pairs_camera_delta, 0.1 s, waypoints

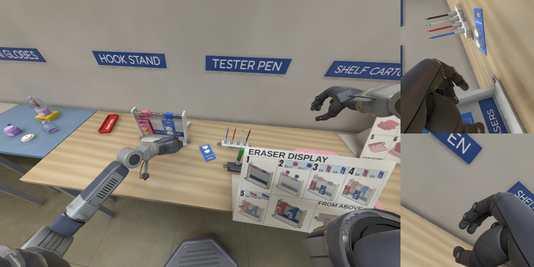R 406 -72 459, 5 43 90, 15 -90 42, 27, tips 16 26 124, 23 67 126, 7 67 125, -10 40 66, -21 39 59. L -135 46 677, 1 -25 97, -100 2 2, 36, tips 15 -12 124, 15 -82 125, 7 -43 74, -10 -40 66, -21 -39 59. Base. Camera 597, 0 -70 -71

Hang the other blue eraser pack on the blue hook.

R: position x=+1 y=+0 z=+0 grip=-1 thumb thumb_x=+0 thumb_y=-1 thumb_z=+0 index index_x=+0 index_y=+0 index_z=+0 middle middle_x=+0 middle_y=+0 middle_z=+0 ring ring_x=+0 ring_y=+0 ring_z=+0 little little_x=-1 little_y=+0 little_z=+0 | L: position x=+80 y=+14 z=+0 rotation rx=-9.8 ry=-4.7 rz=-5.7 grip=+1 thumb thumb_x=+0 thumb_y=-1 thumb_z=+0 index index_x=+0 index_y=+0 index_z=+0 middle middle_x=+0 middle_y=+0 middle_z=+0 ring ring_x=+0 ring_y=-1 ring_z=+0 little little_x=+0 little_y=+0 little_z=+0 | base forward=+0 left=+0 turn_left=+0.0
